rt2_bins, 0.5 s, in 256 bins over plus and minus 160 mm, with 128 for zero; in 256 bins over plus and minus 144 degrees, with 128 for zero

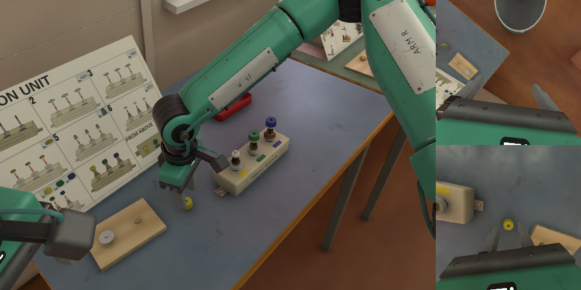R 524 -399 44, 1 0 -100, 12 99 0, 41. L 537 -40 306, 0 0 -100, 0 100 0, 110. Base. Camera 326 34 636, 20 -70 -69, -97 -24 -3

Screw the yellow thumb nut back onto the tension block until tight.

0 129 128 111 128 128 128 161 128 128 128 128 128 128 0 128 128 128
